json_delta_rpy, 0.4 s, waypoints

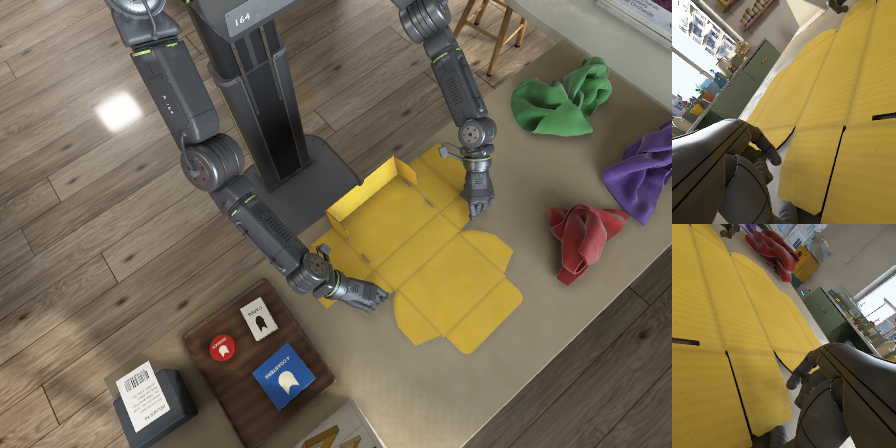R 634 -158 2, 20 8 -98, 72 66 20, 22, tips 9 15 90, 13 64 92, 5 37 63, -8 34 56, -18 33 50. L 618 189 2, 21 -6 -98, -78 59 -20, 23, tips 8 -15 90, 13 -64 92, 6 -37 62, -8 -34 55, -18 -32 50. Base. Camera 773 -297 944, -33 19 -92, 61 79 -6

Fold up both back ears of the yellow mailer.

{"right": {"position": {"x": -55.7, "y": -0.2, "z": -2.7}, "rotation": {"roll": 0.4, "pitch": -0.1, "yaw": -1.3}, "grip": 0.29, "thumb": {"thumb_x": 9.9, "thumb_y": -1.1, "thumb_z": 1.0}, "index": {"index_x": -0.2, "index_y": 0.3, "index_z": 0.2}, "middle": {"middle_x": -0.3, "middle_y": 0.0, "middle_z": 0.2}, "ring": {"ring_x": -0.5, "ring_y": -0.1, "ring_z": -0.2}, "little": {"little_x": 0.2, "little_y": 0.0, "little_z": 0.3}}, "left": {"position": {"x": -46.3, "y": -7.6, "z": -3.7}, "rotation": {"roll": -0.4, "pitch": -0.1, "yaw": -1.7}, "thumb": {"thumb_x": 10.6, "thumb_y": -0.1, "thumb_z": 2.0}, "index": {"index_x": -0.1, "index_y": -0.8, "index_z": -0.8}, "middle": {"middle_x": 0.0, "middle_y": 0.4, "middle_z": -0.4}, "ring": {"ring_x": 0.0, "ring_y": 0.0, "ring_z": -0.7}, "little": {"little_x": 0.1, "little_y": 0.1, "little_z": -0.6}}, "base": {"forward": 0.0, "left": -0.1, "turn_left": 0.0}}
